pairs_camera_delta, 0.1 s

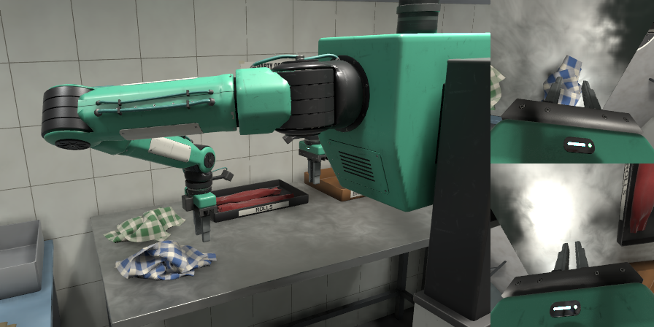R 223 51 1336, 4 96 26, -44 -22 87, 13. L -114 187 1104, 4 96 27, 46 22 -86, 40. Base. Camera 567, -3 -96 -27

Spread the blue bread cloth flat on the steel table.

R: position x=+0 y=+0 z=+0 grip=+1 | L: position x=+25 y=+12 z=+3 rotation rx=-0.1 ry=-0.9 rz=-0.3 | base forward=+0 left=+0 turn_left=+0.0
